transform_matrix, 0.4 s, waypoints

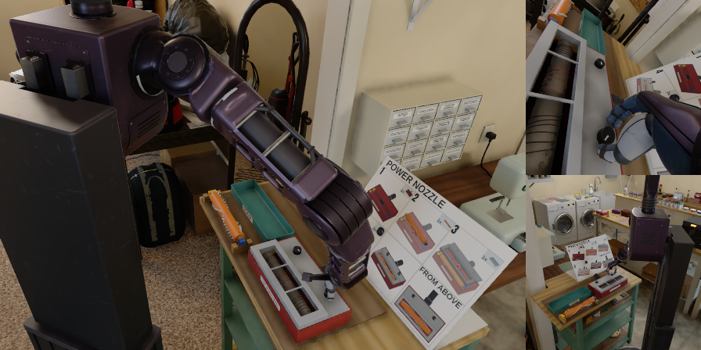R 215 -430 71, 0 0 -100, 97 23 0, 31, tips 12 17 104, 20 61 106, 6 61 105, -8 34 56, -18 33 50. Base. Camera -481 -496 854, 78 29 -56, 37 -93 4
matrix: -0.226 0.974 -0.002 0.215 0.974 0.226 0.003 -0.430 0.004 -0.001 -1.000 0.071; gripper: 0.031; thumb: 0.012 0.017 0.104; index: 0.020 0.061 0.106; middle: 0.006 0.061 0.105; ring: -0.008 0.034 0.056; little: -0.018 0.033 0.050
base: 0.000 0.000 0.000

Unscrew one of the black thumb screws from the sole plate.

matrix: 0.651 0.759 0.002 0.213 0.759 -0.651 0.001 -0.430 0.002 0.001 -1.000 0.072; gripper: 0.032; ring: -0.009 0.034 0.056; little: -0.018 0.033 0.049
